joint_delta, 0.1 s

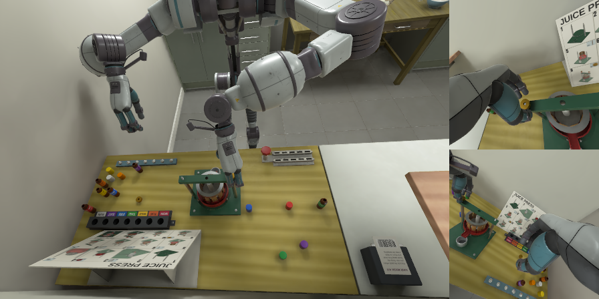R joints 40 68 -16 131 60 -89 43, 538 -351 367, 3 0 -100, 100 0 3, 41, tips 21 27 153, 34 89 154, 9 88 155. L joints 103 24 -106 100 57 -81 104, 714 -14 241, 0 -3 -100, -93 -36 1, 41, tips 22 -27 153, 34 -88 155, 9 -88 154. Torso joints 571. Base. Camera 1045 54 899, -55 -12 -82, -2 99 -13

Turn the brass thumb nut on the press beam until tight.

R501500501501501500501499t500500500i500500500m500500500 L488436515429565345692499t500499500i500502500m500501500 B500500500
